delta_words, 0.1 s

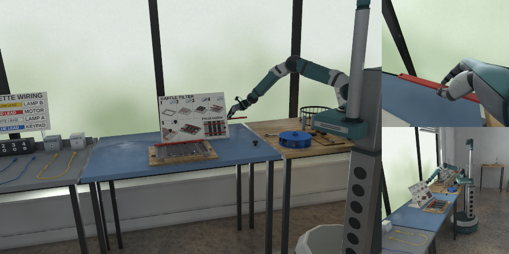R 232 514 1987, -64 77 -5, -8 -1 100, 4, tips 16 32 124, 16 59 125, 7 44 67. Base. Camera 573, -2 27 96, 100 6 0

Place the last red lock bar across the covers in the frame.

R right 44 up 19 away 8 cw 3 close 4t501508497i501492497m500501498 B500500500
